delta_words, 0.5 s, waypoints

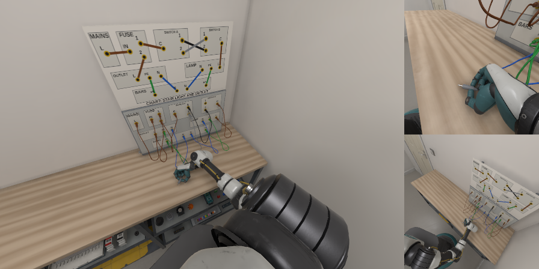R -133 754 401, -24 85 -47, -89 0 46, 1, tips 18 34 105, 19 56 107, 7 43 74, -10 40 66, -21 39 59. Base. Head -44 43. Camera 750, 0 68 73, 100 0 0

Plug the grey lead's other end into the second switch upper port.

R right 1 up 20 near 1 tipaway 0 close 1t501510496i502490496m500500494r500500495l501501495 B500500500
